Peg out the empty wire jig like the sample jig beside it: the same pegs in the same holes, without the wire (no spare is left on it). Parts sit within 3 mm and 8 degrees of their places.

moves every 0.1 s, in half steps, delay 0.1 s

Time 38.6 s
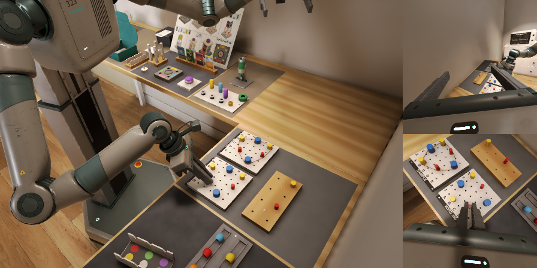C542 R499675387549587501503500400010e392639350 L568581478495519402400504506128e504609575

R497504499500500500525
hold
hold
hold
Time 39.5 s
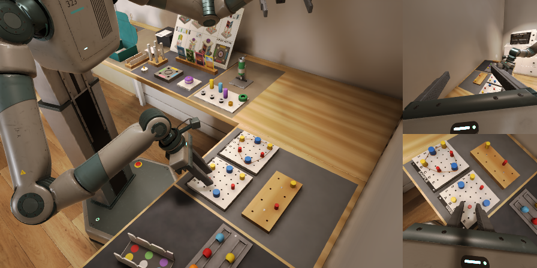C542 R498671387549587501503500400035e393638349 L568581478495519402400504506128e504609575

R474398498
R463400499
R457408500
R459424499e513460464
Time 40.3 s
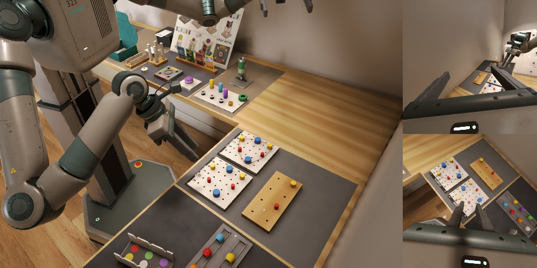C542 R489643386549587501503500400035e400627339 L568581478495519402400504506128e504609575

hold
hold
hold
hold
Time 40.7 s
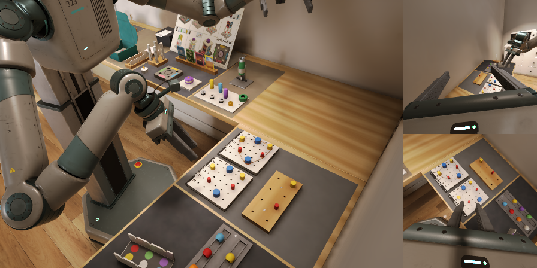C542 R489642386548587501503500400035e400627339 L568581478495519402400504506128e504609575

hold
hold
hold
hold
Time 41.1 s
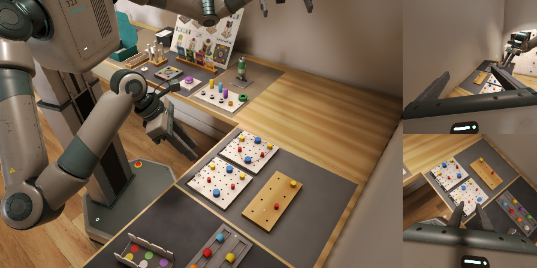C542 R489642386548587501503500400035e400627339 L568581478495519402400504506128e504609575

hold
hold
hold
hold
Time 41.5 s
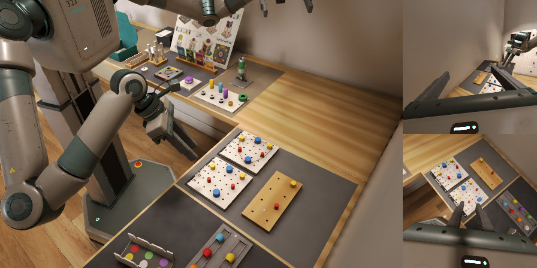C542 R489642386548587501503500400035e400627339 L568581478495519402400504506128e504609575

done
